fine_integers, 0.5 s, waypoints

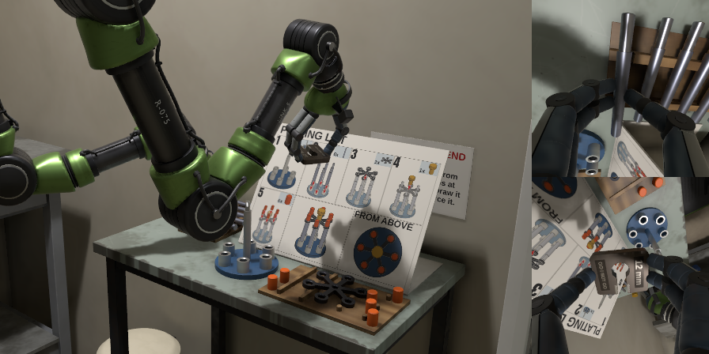R 530 -282 1103, 8 29 -95, -92 38 4, 57, tips 0 -37 144, 12 37 146, -12 37 146. L 538 16 897, 10 -2 -99, 99 8 10, 8, tips 0 12 144, 12 -13 146, -12 -13 146. Camera -467 -916 1389, 77 58 -28, 61 -80 3
53023,-28221,110310,-15971,24129,2978,5746,0,-3722,14428,1151,3737,14639,-1151,3731,14637,53835,1626,89661,20658,22436,841,789,0,1212,14392,1152,-1286,14603,-1151,-1289,14604

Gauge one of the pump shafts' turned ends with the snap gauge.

53017,-28245,110358,-15967,24126,2988,4295,0,-567,13537,1152,1140,14039,-1152,1136,14035,51985,-3091,92033,13482,28182,-6694,0,0,-1423,12846,1152,914,13517,-1151,911,13518
